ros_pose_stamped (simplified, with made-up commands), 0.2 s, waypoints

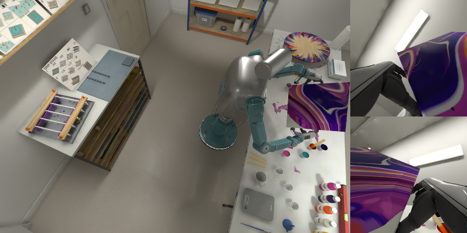R 606 -143 156, 41 81 -42, 85 -17 50, 62, tips 16 -8 123, 16 96 126, 6 43 74. L 554 162 340, 53 10 -84, -84 15 -52, 73, tips 15 18 119, 16 -96 126, 6 -43 74. Base. Camera -312 -871 1430, -12 43 -89, 98 22 -3
right_pose: {position: {x: 0.6059, y: -0.1434, z: 0.1560}, orientation: {x: -0.561, y: -0.630, z: -0.519, w: 0.138}}
right_gripper: {position: 0.0623}
right_thumb: {thumb_x: 0.0158, thumb_y: -0.0078, thumb_z: 0.1226}
right_index: {index_x: 0.0157, index_y: 0.0958, index_z: 0.1260}
right_middle: {middle_x: 0.0059, middle_y: 0.0431, middle_z: 0.0744}
left_pose: {position: {x: 0.5537, y: 0.1622, z: 0.3403}, orientation: {x: -0.637, y: 0.718, z: -0.146, w: 0.241}}
left_gripper: {position: 0.0728}
left_thumb: {thumb_x: 0.0148, thumb_y: 0.0184, thumb_z: 0.1188}
left_index: {index_x: 0.0155, index_y: -0.0956, index_z: 0.1260}
left_middle: {middle_x: 0.0059, middle_y: -0.0433, middle_z: 0.0744}
base: {forward: 0.0000, left: 0.0000, turn_left: 0.000}

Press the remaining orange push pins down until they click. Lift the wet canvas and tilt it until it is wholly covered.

right_pose: {position: {x: 0.6049, y: -0.1373, z: 0.1617}, orientation: {x: -0.555, y: -0.633, z: -0.522, w: 0.138}}
right_gripper: {position: 0.0624}
right_thumb: {thumb_x: 0.0195, thumb_y: -0.0077, thumb_z: 0.1228}
right_index: {index_x: 0.0196, index_y: 0.0961, index_z: 0.1263}
right_middle: {middle_x: 0.0059, middle_y: 0.0432, middle_z: 0.0744}
left_pose: {position: {x: 0.5531, y: 0.1583, z: 0.3382}, orientation: {x: -0.633, y: 0.722, z: -0.143, w: 0.240}}
left_gripper: {position: 0.0704}
left_thumb: {thumb_x: 0.0182, thumb_y: 0.0175, thumb_z: 0.1191}
left_index: {index_x: 0.0185, index_y: -0.0939, index_z: 0.1265}
left_middle: {middle_x: 0.0059, middle_y: -0.0434, middle_z: 0.0744}
base: {forward: 0.0001, left: 0.0000, turn_left: 0.000}
